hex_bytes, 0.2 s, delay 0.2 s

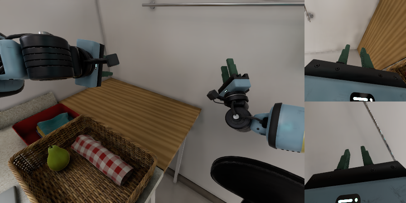R 279 180 490, 2 -53 85, -2 -85 -53, 33. L -142 161 430, 21 40 89, -17 91 -37, 32. Base. Head 10 35. Camera 1393, 0 57 82, 100 0 0

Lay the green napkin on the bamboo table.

800800800800800800B3A92478F8A595F7C07F8B4C800800800800800
